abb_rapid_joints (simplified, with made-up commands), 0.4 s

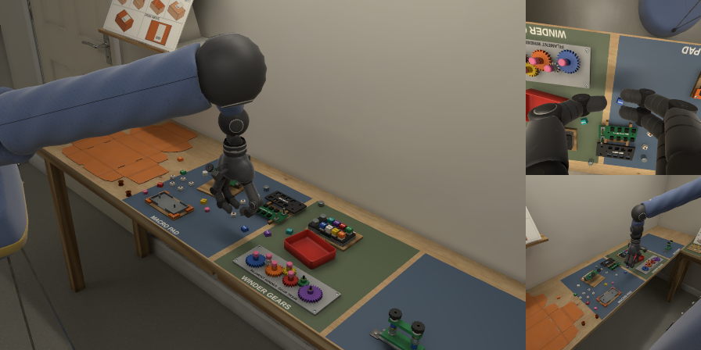R joints 112 33 -121 116 -68 7 55, 688 -164 893, 2 -3 -100, -41 91 -4, 18, tips 0 -21 158, 15 19 160, -15 20 160. Torso joints 647. Base. Camera 224 -1320 1699, 37 79 -49, 91 -42 1
MoveAbsJ [112.3,33.1,-120.9,115.5,-67.7,7.5,54.8], v10, fine, tool0;
g_MoveTo 18.3;
Set_thumb [0.0,-21.3,158.2];
Set_index [15.2,19.3,160.0];
Set_middle [-15.2,19.9,160.2];
Set_torso [646.7];
Set_base [0.0,0.0,0.0];

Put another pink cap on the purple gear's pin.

MoveAbsJ [112.7,24.6,-120.8,115.1,-63.2,9.5,19.1], v300, fine, tool0;
Set_thumb [0.0,-21.5,158.2];
Set_index [15.2,19.6,160.1];
Set_middle [-15.2,20.0,160.1];
